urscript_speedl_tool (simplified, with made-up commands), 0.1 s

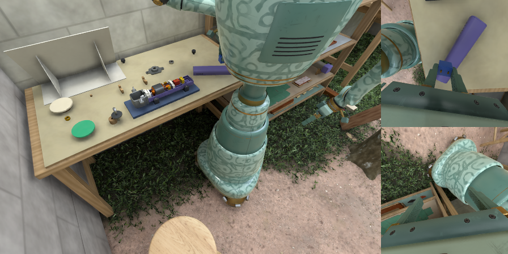R 619 765 672, -45 89 8, -74 -33 -59, 110. L 155 519 888, 0 100 1, -28 -1 96, 31. Base. Camera 1408, -1 77 64, 100 1 0

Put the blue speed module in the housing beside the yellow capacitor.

right: speedl(in_tool([0.000, 0.000, 0.000, 0.00, 0.00, 0.00]), a=5)
right: rq_move(0)
left: speedl(in_tool([0.000, 0.000, 0.000, 0.00, 0.00, 0.00]), a=5)
left: rq_move(198)
set_base([-0.038, 0.171, 0.36])
